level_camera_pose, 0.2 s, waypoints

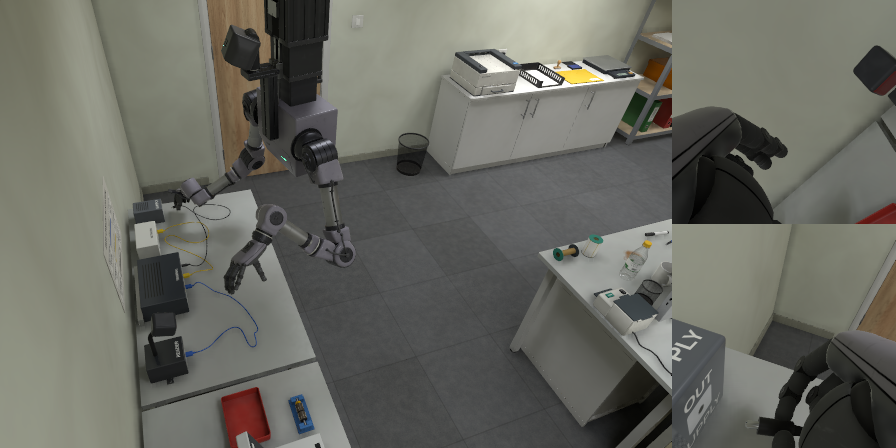R -695 1491 1818, -33 93 -13, -29 3 96, 0, tips 15 35 108, 22 55 109, 5 45 62, -12 43 55, -28 40 51. L -212 1108 997, 11 90 -41, 84 14 53, 96, tips 15 12 123, 26 -105 124, 5 -106 125, -16 -106 122, -40 -102 103. Base. Camera 1535, 4 65 76, 100 -6 0
R326873705467593487471503596000t500500500i500500500m500500500r500500500l500500500 L447777499511590459584514553096t500500500i500500500m500500500r500500500l500500500 B500500500

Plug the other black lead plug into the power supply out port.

R324874703472595487487509599000t503513494i499488493r500499501
